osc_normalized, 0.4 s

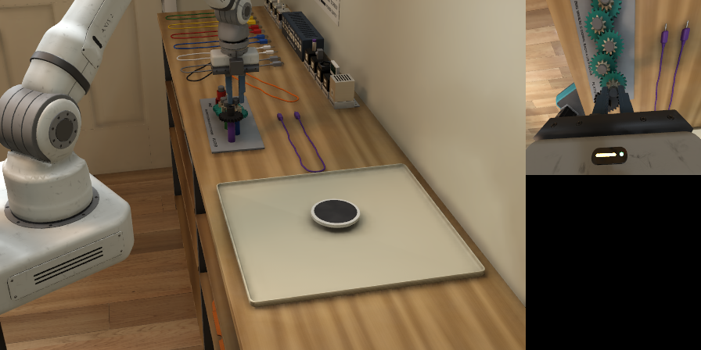R 643 214 107, 0 1 -100, 86 -51 0, 17. Base. Camera -367 -1116 837, 55 67 -49, 77 -64 -1

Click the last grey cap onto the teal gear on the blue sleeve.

[0.003, 0.001, -0.055, 0.000, 0.000, 0.000, 0.84, 0.000, 0.000, 0.000]
